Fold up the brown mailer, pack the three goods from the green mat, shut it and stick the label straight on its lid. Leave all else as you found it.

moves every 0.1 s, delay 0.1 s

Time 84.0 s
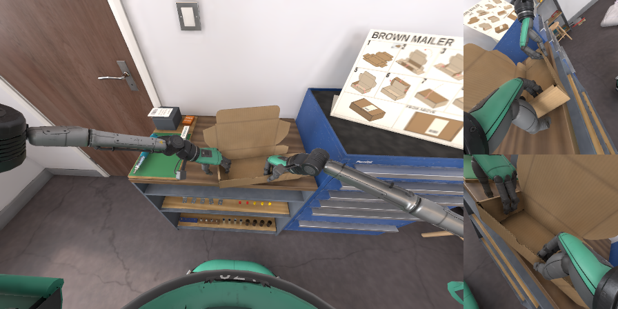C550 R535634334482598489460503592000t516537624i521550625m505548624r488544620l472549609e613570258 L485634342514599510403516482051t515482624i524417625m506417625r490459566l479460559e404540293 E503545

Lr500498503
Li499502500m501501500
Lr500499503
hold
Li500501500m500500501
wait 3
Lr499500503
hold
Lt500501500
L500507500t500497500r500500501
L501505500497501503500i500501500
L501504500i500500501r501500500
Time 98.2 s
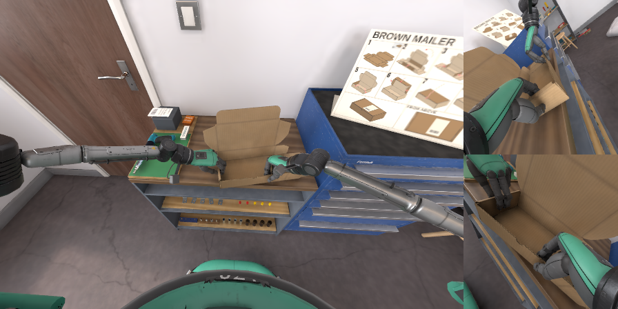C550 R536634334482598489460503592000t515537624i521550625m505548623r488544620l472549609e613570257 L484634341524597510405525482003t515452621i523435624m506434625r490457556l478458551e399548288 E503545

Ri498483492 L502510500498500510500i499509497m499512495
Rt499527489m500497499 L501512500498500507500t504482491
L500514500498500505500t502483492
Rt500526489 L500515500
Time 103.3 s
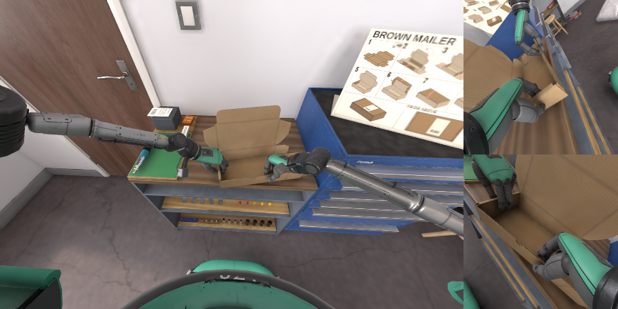C550 R535631333482598489462503592004t516534625i521554626m505551623r488548620l472553609e613569257 L484634341506600507402507482003t516451621i523433625m507433625r490457554l478459551e406535295 E503545

R481484498499509500500t499490500i500513500m499514502r500516501 L480502513499509501500
R478485498498511500500t500495500m499510501r500509500 L477502515499511501500
R482489497495514500500t500499500i500502499m499505501r499505500l500504500 L475502517499512501500
R487493496493516500500r499504500 L474502518499513501500
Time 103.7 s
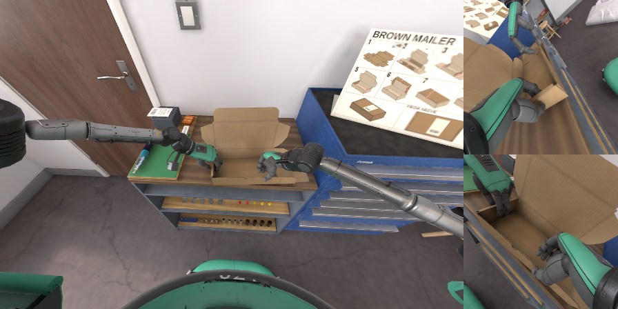C550 R527625332480597489475506597027t515525624i521568626m504566625r488564621l472569609e609573260 L475634347506600507400507496003t516451621i523434625m507433625r490457555l478459551e404541293 E503545

R490496494494516501500t500501500m500501500 L474501519499513501500
R489498493495515501500m500501500 L475502519499512502500
R489499491495515501500 L476502519499512502500
R489499489496515501500 L477502519499513502500
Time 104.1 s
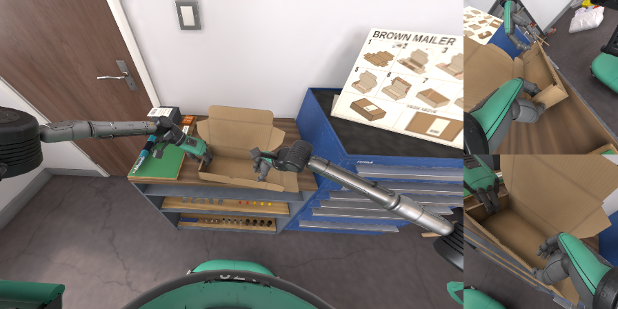C550 R522623329476596485499515599027t515525624i521568625m504567625r487568621l472570609e604577262 L465634354507600505401506514003t516451621i523434625m507433625r490457555l478459551e408546295 E503545

R491499488496513501500e493506502 L480502517499512501500
R494500487496511501500e496504501 L483502515499510501500
R500500488497509501500 L487501512499507502500
R507500489497507501500 L491502507500505502500
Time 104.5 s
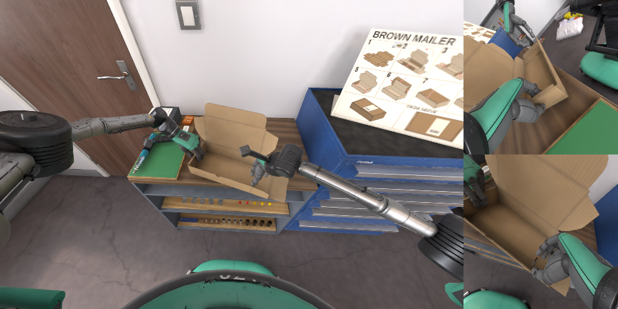C550 R519622324472595485517520596027t515526624i521568625m504568625r487568621l472570609e602579262 L457634361509600504405507530003t516452621i523434625m507433625r490457555l478459551e417550298 E503545

R515499490497504501500 L495507503
R518500492497502501500 L498512501
R513501496 L499512500499500502500
hold
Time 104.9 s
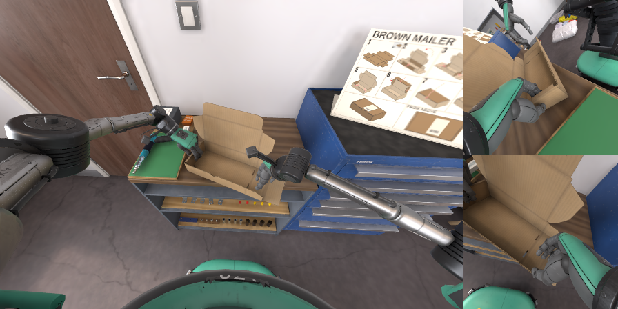C550 R525622320469594484522524594027t515526624i521568625m504568625r487568621l472570609e607577259 L455634363509599505406507533003t516452621i523434625m507433625r490457555l478458551e420553300 E503545

hold
L498512500
hold
hold
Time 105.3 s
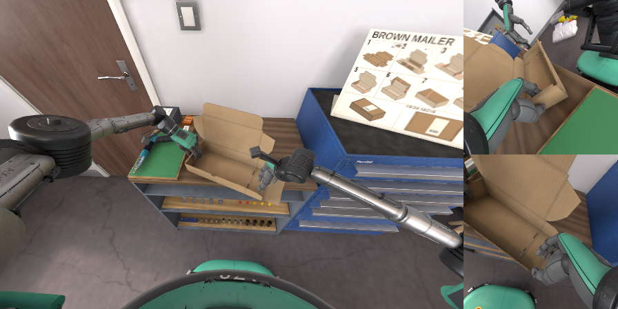C550 R525622320469594483522524594027t515526624i521568625m504568625r487568621l472570609e607577259 L455634363510599505406508534003t516452621i523434625m507433625r490457555l478458551e420553300 E503545

R500500502
hold
hold
hold
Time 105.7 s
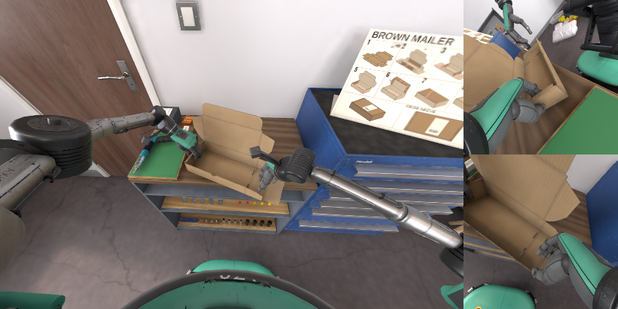C550 R525622320469594483522524594027t515526624i521568625m504568625r487568621l472570609e607577259 L455634363510599505406507534003t516452621i523434625m507433625r490457555l478458551e420553300 E503545

R499511500500501500500
R498521497
R497525496500502500500
R498524496
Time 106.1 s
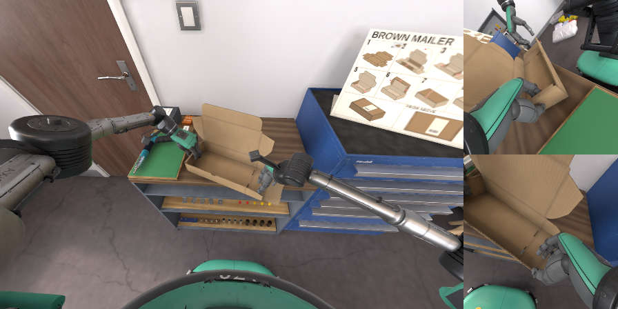C550 R525627319469594484523524594027t515526624i521568625m504568625r487568621l472570609e606579257 L455634363510599505406507534003t516452621i523434625m507433625r490457555l478458551e420553300 E503545

R498525496499502500500
R499522499499502500500
R504514508
R509505517501501500500
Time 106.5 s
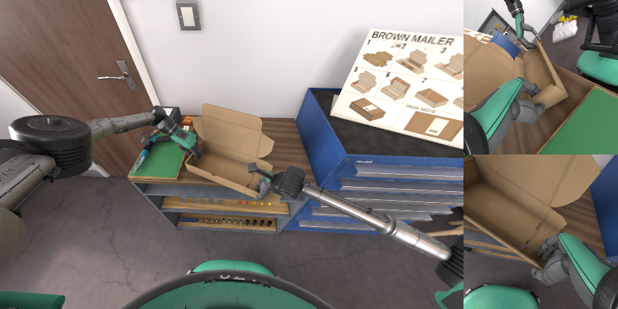C550 R525637317468594484526525593027t515525624i521568625m504568625r487567621l472570609e605581255 L455634363510599505406507534003t516452621i523434625m507433625r490457555l478458551e420553300 E503545

R508499521505501498500e501496505
R504495520509500497500r500503501
R501493519511500497500
R498493520511500497500t500502499
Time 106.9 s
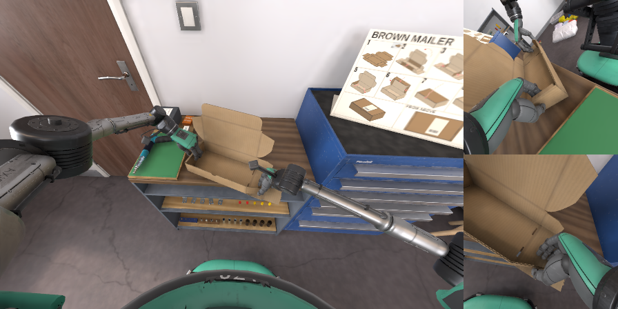C550 R527636325471595493527515595029t515524625i521568625m504568625r487568621l472570609e605581256 L455634363510599505406507534003t516452621i523434625m507433625r490457555l478459551e420553300 E503545

R491494524507500498500
R484494529503500499500t500503499
R477497526499500500500t501503500
R472500519496500501500
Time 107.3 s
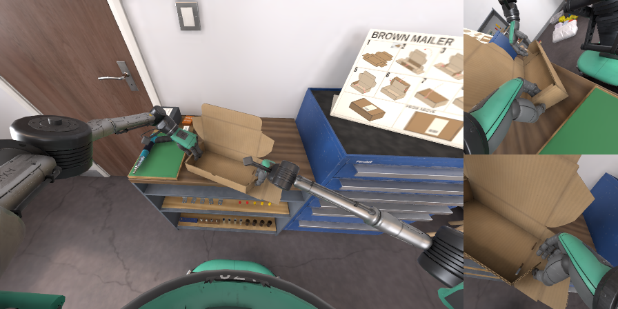C550 R523633335473596502527506596028t514525624i521568625m504568625r488569622l472570609e598584262 L455634363510599505406507534003t516452621i523434625m507433625r490457555l478459551e420553300 E503545

R470502510495500502500
R471503503495500501500e478504515
R475503497495500501500
R479503494t502500500
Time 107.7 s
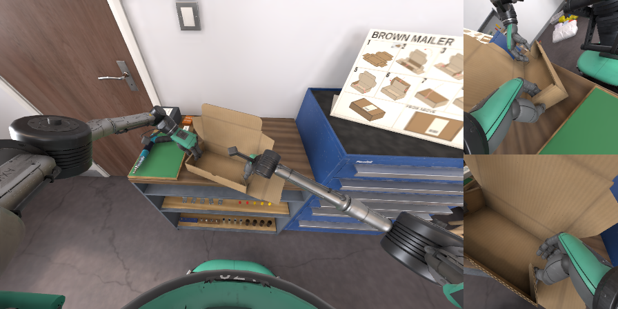C550 R510633338472596495527513595025t514527624i521568625m504568625r488569622l472570609e588586269 L455634363510599505406507534003t516452621i523434625m507433625r490457555l478459551e420553300 E503545

R485503493498501501500
R491502494
R496501497t501498500
R498501500
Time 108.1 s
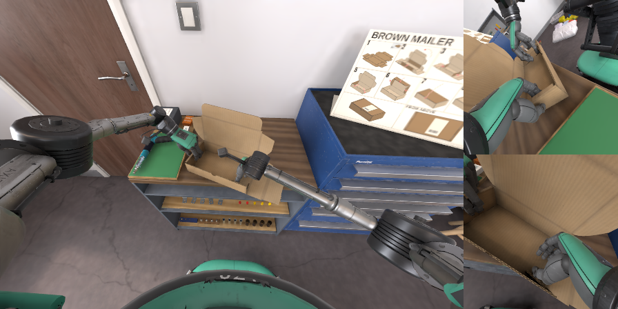C550 R505634334470595493527516595024t516528624i521568625m504568625r488569622l472570609e586587269 L455634363510599505406507534003t516452621i523434625m507433625r490457555l478459551e420553300 E503545

Rt500497501
Rt499496501
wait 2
Rt499496500
R501501502
R507499507501500499500
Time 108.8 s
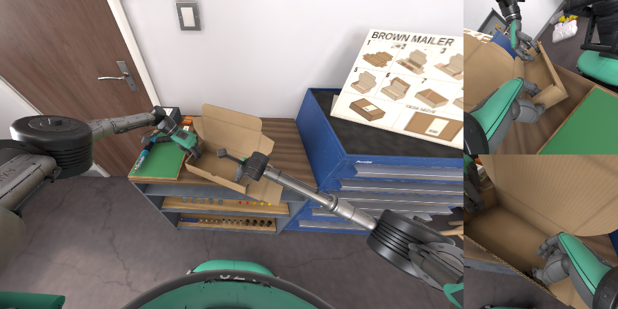C550 R505634334470595493527516595026t516526624i521568625m504568625r488569622l472570609e586587269 L455634363510599505406507534003t516452621i523434625m507433625r490457555l478458551e420553300 E503545

R515496512
R522493513502500499500
R524490509504499499500
R524486503504500499500t500501500
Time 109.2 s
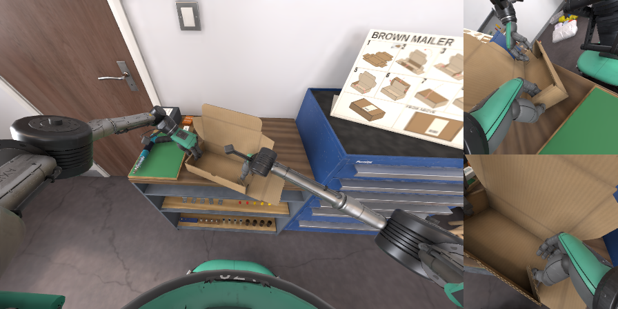C550 R513631338472596496527512596029t515524624i521568625m504568625r488569622l472570609e591585267 L455634363510599505406507534003t516452621i523434625m507433625r490457555l478458551e420553300 E503545

R521482499504500499500t500502500
R515478498e517489497
R513477498502500499500e515489499
R524486498507501498500e522489487
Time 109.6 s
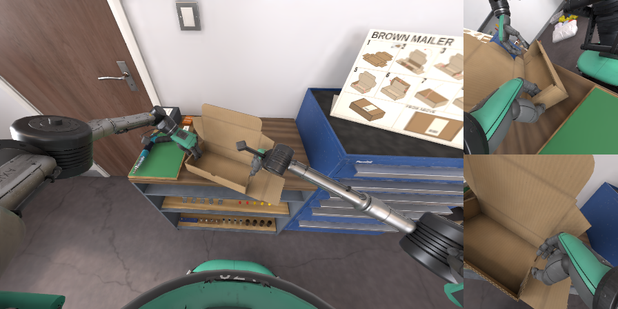C550 R521621337473596501527507596027t515526624i521568625m504568625r488569622l472570609e599580265 L455634363510599505406507534003t516452621i523434625m507433625r490457555l478458551e420553300 E503545

R538497498512502498500e531488472
R543505499515503498500e531487467
R540508502516503498500
R531509507516503498500
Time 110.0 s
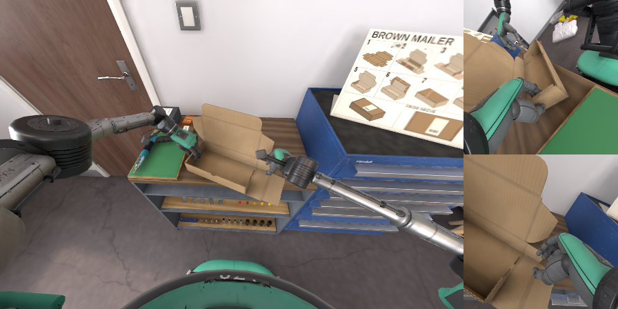C550 R538621337476594523531485594027t515526624i521568625m504568625r488569622l472570609e611575253 L455634363510599505406507534003t516452621i523434625m507433625r490457555l478458551e420553300 E503545

R523511510516502498500
R516515515513502498500
R510520519508501499500
R503524518504501499500
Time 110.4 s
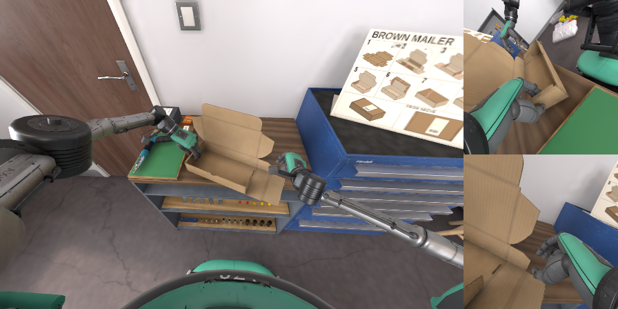C550 R545626342479589540533468589027t515526624i521568625m504568625r488569622l472570609e613576247 L455634363510599505406507534003t516452621i523434625m507433625r490457555l478458551e420553300 E503545

R498526513
R491525508500500500500
R487521504e487511505
R486513494e493507501
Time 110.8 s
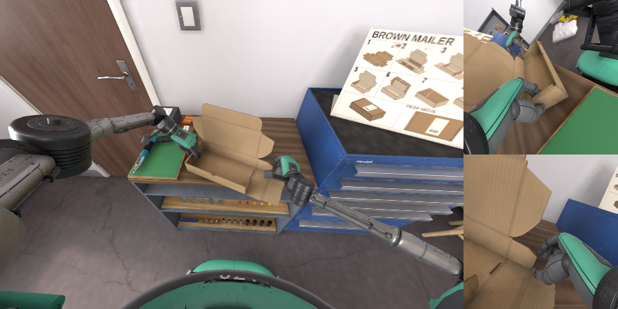C550 R543637347479588542533466588026t515526624i521568625m504568625r488569622l472570609e607583249 L455634363510599505406507534003t516452621i523434625m507433625r490457555l478458551e420553300 E503545

R487504484499500500500
R486502482494501502500
R487500487489501504500t500495501
R487498491486500505500t500495501
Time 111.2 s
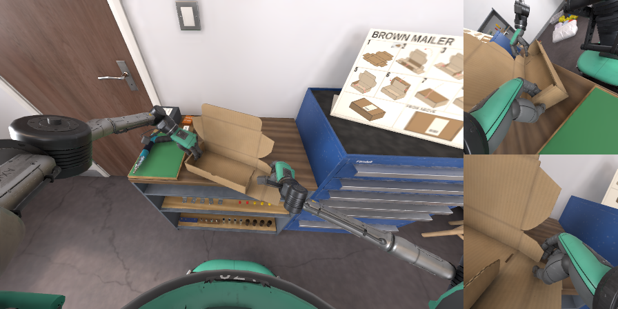C550 R537637340477591536535474590025t515528624i521569625m504568625r488569622l472570609e606583248 L455634363510599505406507534003t516452621i523434625m507433625r490457555l478458551e420553300 E503545

R485497492486500504500
R476496493490500499500t500499500
R467496497495501493500t500501500e476513519
R465498504500501490500i500499500
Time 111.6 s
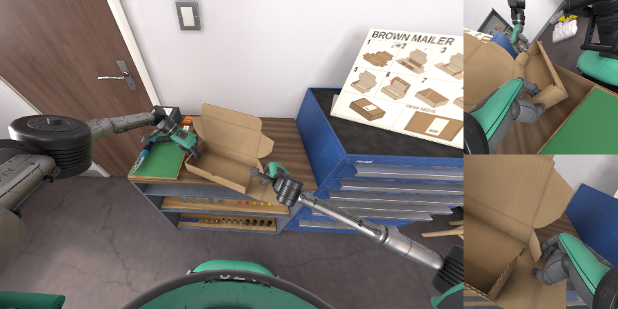C550 R528636335478595522535486593028t515525625i521568625m504568625r488569622l472570609e601586254 L455634363510599505406507534003t516452621i523434625m507433625r490457555l478458551e420553300 E503545

R468500511503501490500i500499500
R480501509503501493500
hold
hold
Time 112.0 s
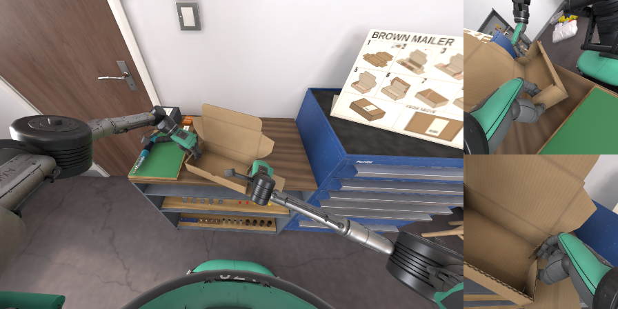C550 R520635338488596526535479591027t515526625i521567625m504568625r488569622l472570609e591590259 L455634363510599505406507534003t516452621i523434625m507433625r490457555l478458551e420553300 E503545

hold
hold
hold
R491502512502501496500i500501500
R484502521504501492500
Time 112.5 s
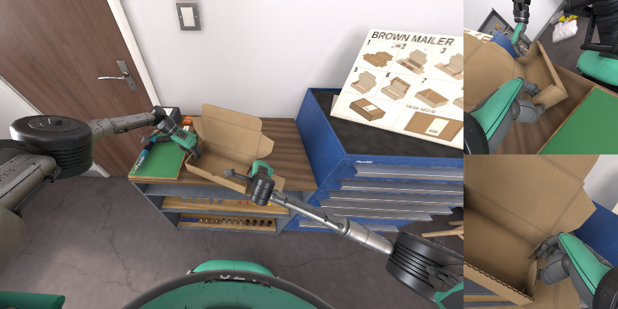C550 R520636338489596527535479591026t515526625i521567625m504568625r488569622l472570609e589591260 L455634363510599505406507534003t516452621i523434625m507433625r490457555l478458551e420553300 E503545

R485502524504501491500
R491502523503502492500
R497502518i500501500e488498512
R500502513
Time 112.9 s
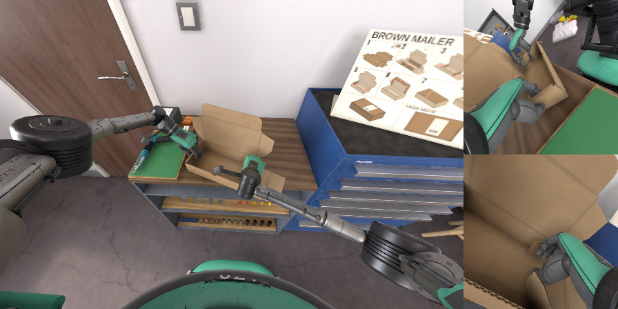C550 R515636347501595532534470589026t515526625i521567625m504567625r488569622l472570609e580592266 L455634363510599505406508533003t516452621i523434625m507433625r490457555l478458551e420553300 E503545

R500502508
Rm500502500
R500501503
hold
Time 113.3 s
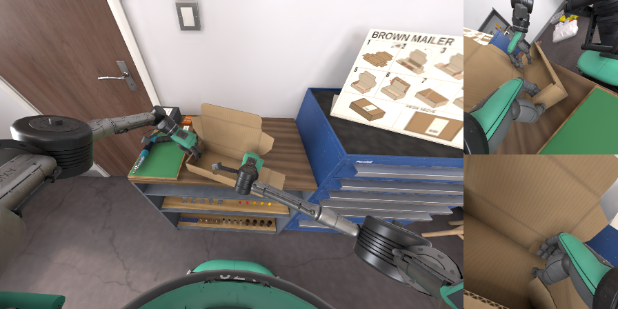C550 R515636349501595532534469589026t515526625i521568625m504566625r488569622l472570609e579591267 L455634363510599505406508533003t516451621i523434625m507433625r490457554l478459551e420553300 E503545

Rm500503501
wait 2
R500501500m501503501
R501499493499499501500
R502497484498499504500m500503500
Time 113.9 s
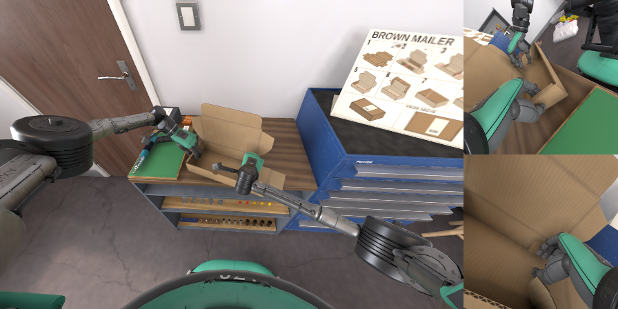C550 R515636348500595532534470589027t515526625i521568625m505569626r488569622l472570609e581592266 L455634363510599505406508533003t516451621i523434625m507433625r490457555l478459551e420553300 E503545

R507491479496498507500
R512485479495498508500m500499499
R516482483495499508500m500498500
R516482487496499507500e528488490
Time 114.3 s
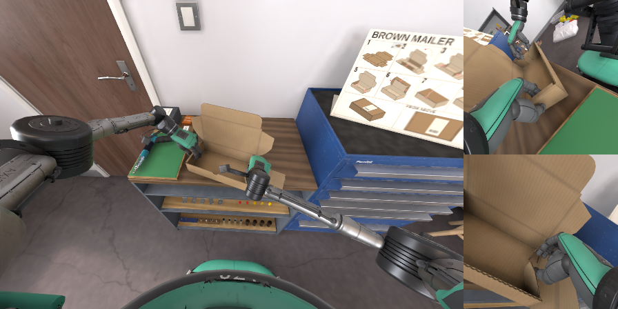C550 R520630338489596527535479591027t515526625i521568625m504569625r488569622l472570609e591590260 L455634363510599505406508533003t516451621i523434625m507433625r490457554l478459551e420553300 E503545

R514479493497499506500
R510476497m500499500
R509484490502501496500
R511494481506502490500
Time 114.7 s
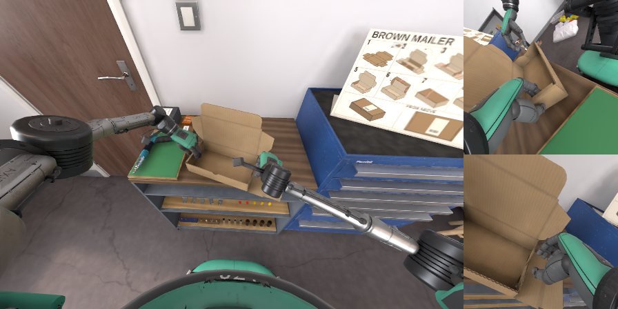C550 R525621334486596526535480591027t515526625i521568625m504568625r488569622l472570609e598586258 L455634363510599505406508533003t516451621i523434625m507433625r490457554l478459551e420553300 E503545

R512501476508503488500
R511501476509504487500
R511501476509504487500
R510501478508503488500e504500492
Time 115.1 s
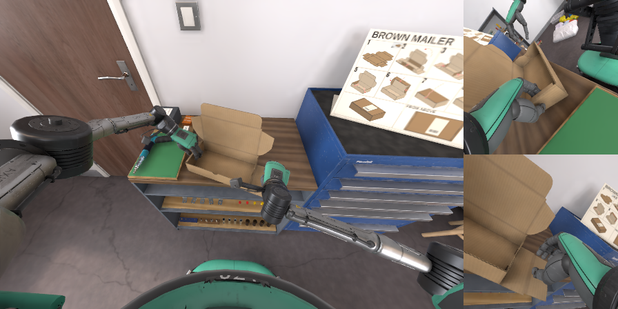C550 R531620323505592539535462586027t515526625i521568625m504568625r488569622l472570609e600587252 L455634363510599505406508533003t516451621i523434625m507433625r490457554l478459551e420553300 E503545

R507501487
R502501497501501497500
hold
hold
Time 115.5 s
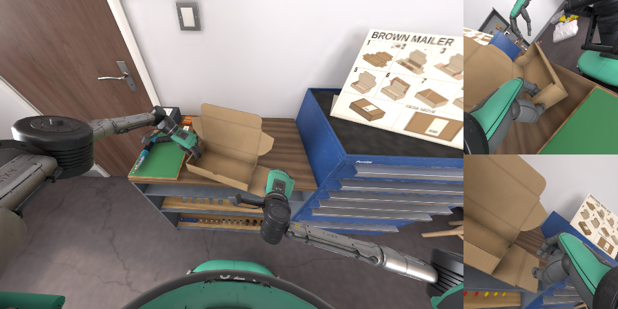C550 R533620320512590543534456583027t515526625i521568625m504568625r488569622l472570609e601587251 L455634363510599505406508533003t516451621i523434625m507433625r490457554l478459551e420553300 E503545

hold
hold
R500500503
hold
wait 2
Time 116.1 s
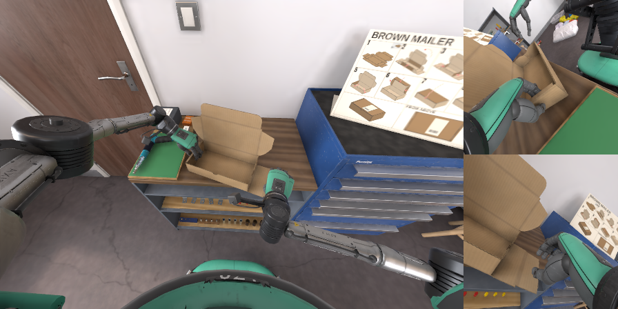C550 R533620320512590543534456583027t515526625i521568625m504568625r488569622l472570609e601587251 L455634363510599505406508533003t516451621i523434625m507433625r490457554l478459551e420553300 E503545

Rt500499500i500502501m500501500
Rt500491501i501511502m500506501r500495498l501499500
Rt500478502i502522502m500519502r501479485l504487495
Rt500469500i502531499m501530501r502473467l507472480
Rt500471497i502523498m502530499r503478454l506472462
Ri501515497m502520498r502491465l504485457
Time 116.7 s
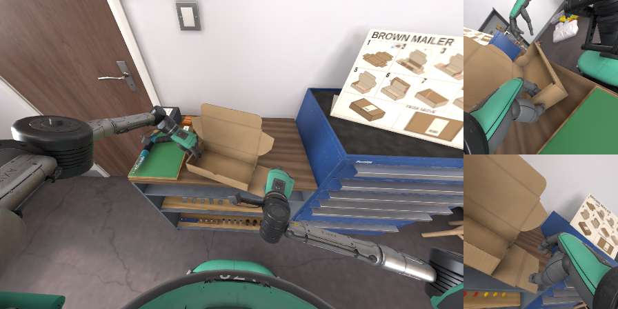C550 R533620320512590543534456583079t515500626i523597627m505592628r489543596l477547596e601587251 L455634363510599505406508533003t516451621i523434625m507433625r490457554l478459551e420553300 E503545

Rr500500480l501497472
Rl500500491
Rr500500498l500500498
R502501504502499499500t500505501i500495500m500495499r500500498l500500498
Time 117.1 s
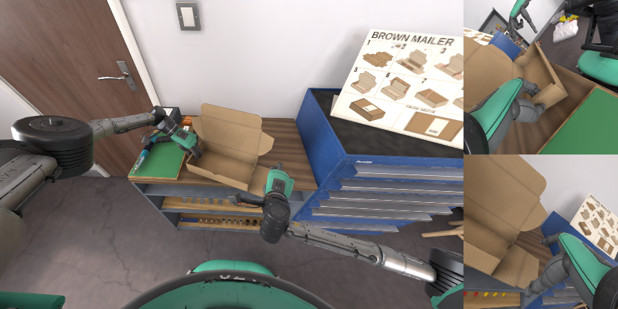C550 R533620320512590543534456583096t515488623i523604625m506606626r490540568l479538562e601587251 L455634363510599505406508533003t516451621i523434625m507433625r490457554l478459551e420553300 E503545

R507503509505498497500t500511501i500489500m500489499
R508508507509500495500t500512501i500490500m500489500
R504514498512503493500t500513500m500487500
R499520489514505492500t500512500i500493499m500487500
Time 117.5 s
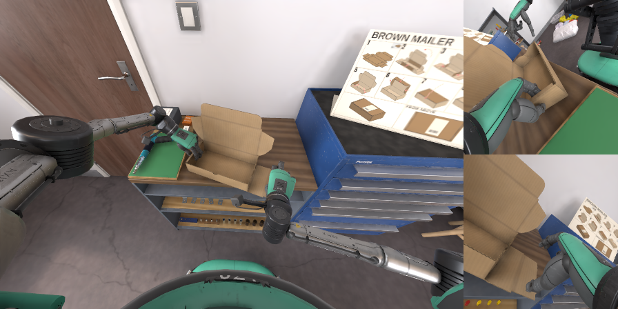C550 R536622322516584551531446578079t515500624i523592626m506595625r490540566l479539559e601588250 L455634363510599505406508533003t516451621i523434625m507433625r490457554l478459551e420553300 E503545

R496524486515506491500t500513500i500489500m500488500
R496527487515506491500t500513500i500489500m500488500
R497529490514506492500t500510500i500488500m500494500
R499530497511504494500t500503500i500495500m500495500e477516491
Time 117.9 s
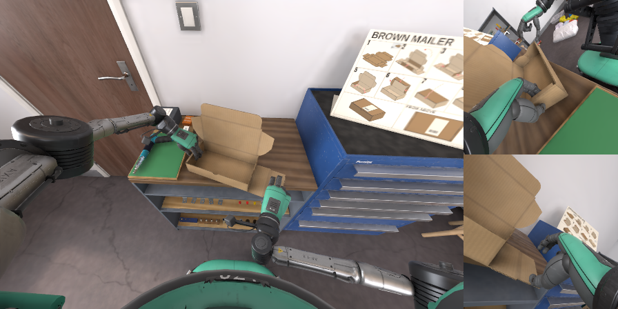C550 R536632317531568566529427561050t515515624i523581626m506579625r490540566l479539559e591595247 L455634363510599505406508533003t516451621i523434625m507433625r490457554l478459551e420553300 E503545

R501531504505502497500t500502500i500495500m500496500e482512492
R504525512t500502500m500497500
R507513521t501513498i500493499m500494499r500501498l500501498
R508497522498501501500t500502500i500498500m500499500r500501500l500501500
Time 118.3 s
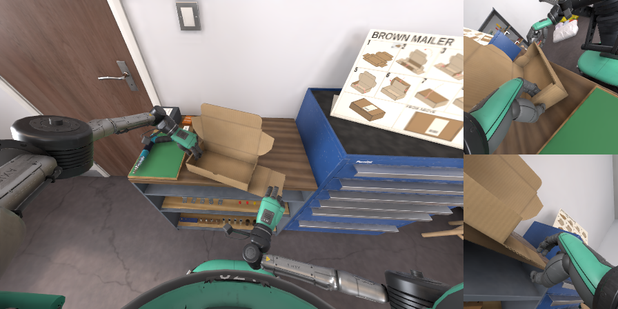C550 R537643319536561570528421554040t515519624i523574626m506575625r490540566l479539559e586598246 L455634363510599505406508533003t516451621i523434625m507433625r490457554l478459551e420553300 E503545

R507481515497502501500t500498500i500501500m500501500l500500501
R504472507497503502500r500500501
R501468504498504504500t500497500
R502469504497504507500e510494503
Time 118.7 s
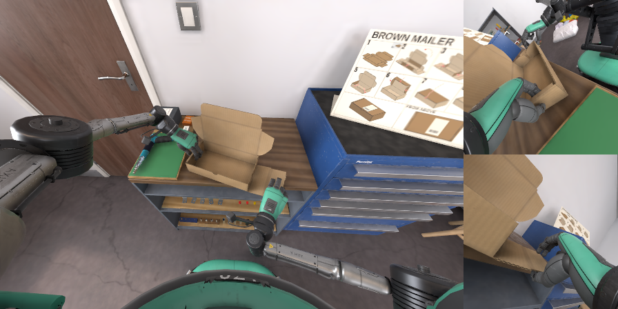C550 R540634324537564567532423556041t515518624i523574625m506575625r490540566l479539560e590596247 L455634363510599505406508533003t516451621i523433625m507433625r490458554l478459551e420553300 E503545

R505474504495503510500
R510480504493501513500
R513486502492500516500t500503500
R512491502491500517500t500505500i500498500m500499500
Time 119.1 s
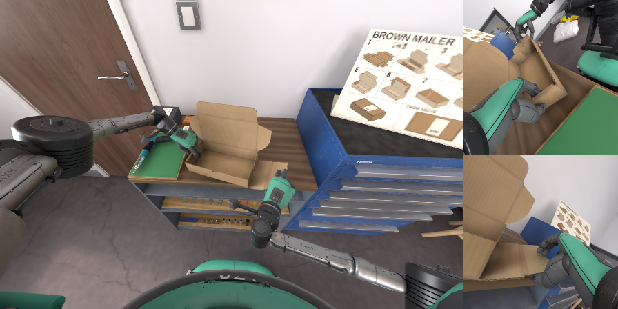C550 R542624324527575560545435561044t515516624i523574625m506576625r490540566l479539560e597592245 L455634363510599504406508532004t516451621i523433625m507433625r491458553l478459551e420553299 E503545

R506496504491500517500t501510499i500496499m500496499r500500498l500500498
R501499506491499517500t502516498i500494499m500493499r500500497l501500497
R496500507491499517500t503518497i500494499m500491498r500500497
R492501508490498516500t503514498m500490498r500500497l501501497
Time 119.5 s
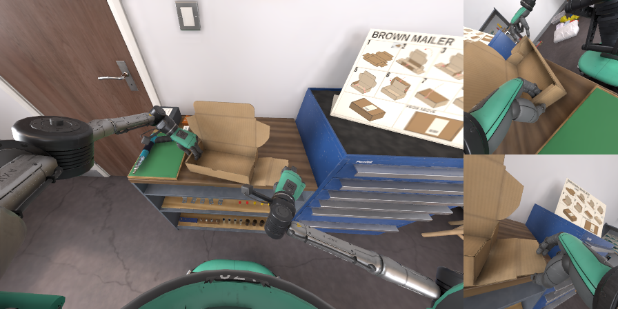C550 R544623325507586550558456568037t514521624i523569624m506576625r490540564l479539558e602589244 L455635363510599505406508533004t516453621i523434624m507435623r490457555l478458551e420553300 E503545

R488502510490495514500t502508499i500498500m500493499r500500497e505494506
R482501512491491512500t502504500i500498500m500499501r500500497l500500498
R475500515491487509500t502501500i500497500m500502501r500500497l500500498
R476499514492484506500t502499500m500502501r500501498
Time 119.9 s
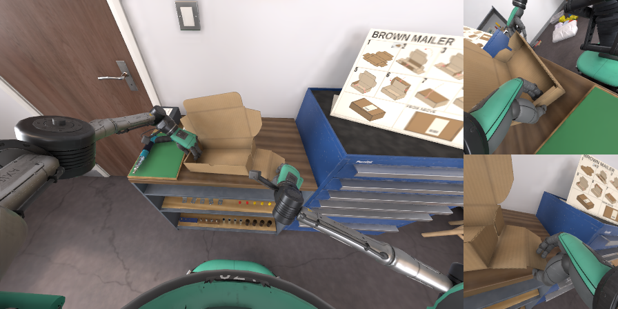C550 R538623329486591538558476578030t513525624i523569625m506570624r490540561l479540555e603587247 L454635363509600504406507533004t516455622i523435624m507436623r490457556l478459551e421553300 E503545

R483497510495482503500t503498500i500503500m500502500l500501499
R492496505497482500500t500494501i500505501m500504501r500500503l500499503
R495493502498482499500i500504500l500499503
R497494501498488499500
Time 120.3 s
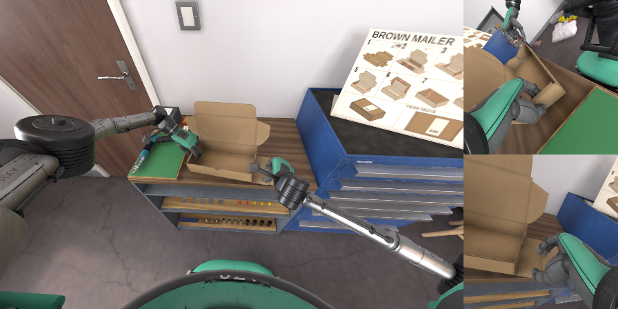C550 R531622331475593527536483592037t515521624i523573626m506574625r490540561l479540555e607582249 L455635363508600504406507533003t517453621i523434624m507436623r490456556l478459551e421553300 E503545

Rr500500502l500500502
Rr500500502
Rr500500502l500500502 L499501501500500500500
Rr500500502
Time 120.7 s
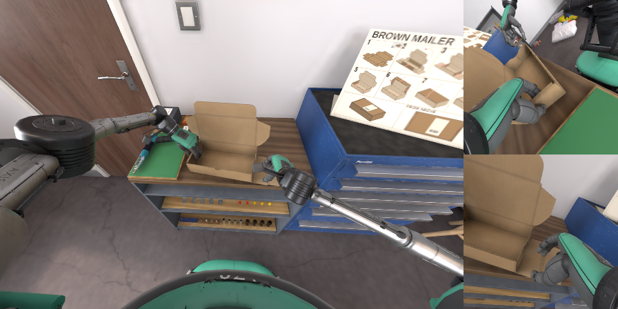C550 R530620331474593524529484594040t515519625i523574625m506575626r490540564l478539558e608581249 L455634363508600504406506533003t517453621i523434624m507436623r490456556l478459551e420553300 E503545

R499500501l501500502
hold
hold
R500499499500498500500 L498507500499499501500
